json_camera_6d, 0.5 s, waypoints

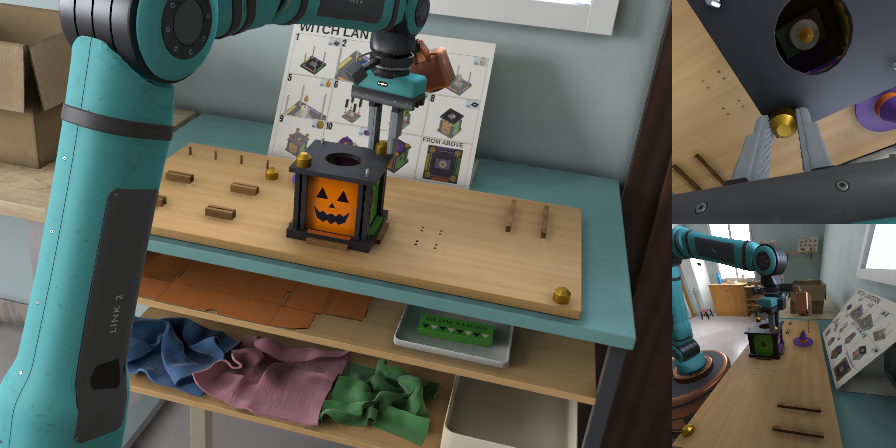R 78 -133 1298, -7 90 44, -86 -27 43, 24. Camera 607, 7 -90 -44
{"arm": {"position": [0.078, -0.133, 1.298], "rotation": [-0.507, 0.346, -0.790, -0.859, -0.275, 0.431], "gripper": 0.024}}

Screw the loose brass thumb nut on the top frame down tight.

{"arm": {"position": [0.078, -0.133, 1.298], "rotation": [-0.974, -0.150, 0.172, 0.219, -0.409, 0.886], "gripper": 0.000}}
